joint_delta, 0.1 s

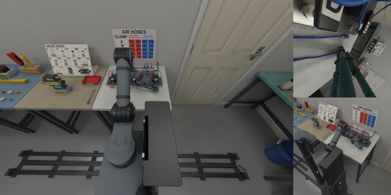R joints 89 0 46 107 -81 60 -22, -141 -528 873, -71 -1 -71, -34 -87 35, 21. Torso joints 720. Base. Head -89 52. Camera -59 94 1547, 1 -62 -79, -100 -1 0

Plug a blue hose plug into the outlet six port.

R501500505500497497507499 B500500500 E501500
